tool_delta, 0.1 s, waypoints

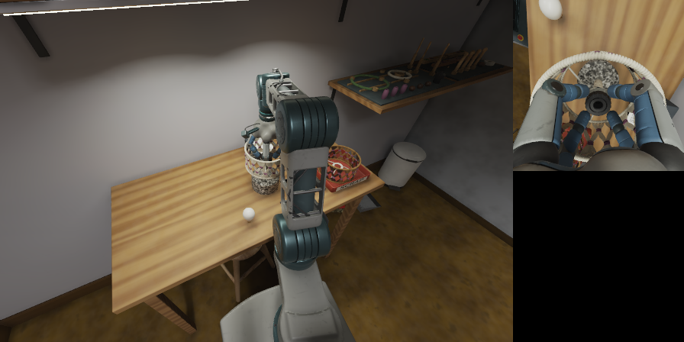R 38 522 614, 0 100 0, 9 0 100, 49, tips 0 -34 157, 33 0 157, 0 34 157, -34 0 157. Base. Head -18 45. Camera 699, 0 71 71, 100 0 0

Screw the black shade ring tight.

R500500500500500423501t500501500i501500500m500500500r500500500 E499499
